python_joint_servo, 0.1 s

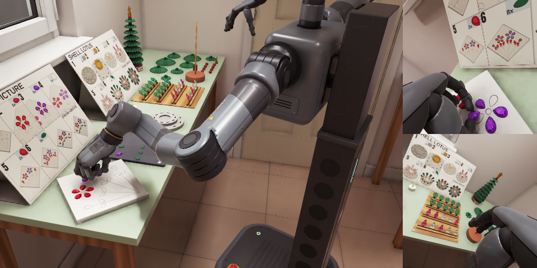R joints 69 131 -55 130 -71 56 -156, 419 -299 1096, 0 1 -100, 100 0 0, 96, tips 17 -13 122, 29 106 123, 6 107 125, -18 107 121. L joints -4 71 -21 115 24 -83 109, 479 474 794, 7 -3 -100, -34 -94 0, 5, tips 17 -30 107, 25 -58 109, 6 -45 65, -13 -42 58. Torso joints 602. Camera -252 1021 1455, 46 -73 -50, -83 -55 3
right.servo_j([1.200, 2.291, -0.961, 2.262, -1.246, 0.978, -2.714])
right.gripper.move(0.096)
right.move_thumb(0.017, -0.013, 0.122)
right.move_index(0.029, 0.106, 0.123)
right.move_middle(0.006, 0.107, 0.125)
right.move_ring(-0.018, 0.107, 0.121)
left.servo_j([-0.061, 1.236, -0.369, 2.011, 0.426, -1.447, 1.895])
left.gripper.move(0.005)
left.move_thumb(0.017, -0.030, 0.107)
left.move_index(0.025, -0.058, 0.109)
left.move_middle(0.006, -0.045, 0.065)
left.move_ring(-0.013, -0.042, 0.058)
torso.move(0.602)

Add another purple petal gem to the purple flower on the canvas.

left.servo_j([-0.058, 1.231, -0.373, 2.005, 0.422, -1.447, 1.897])
left.gripper.move(0.000)
left.move_thumb(0.018, -0.034, 0.106)
left.move_index(0.025, -0.054, 0.107)
left.move_ring(-0.013, -0.041, 0.059)
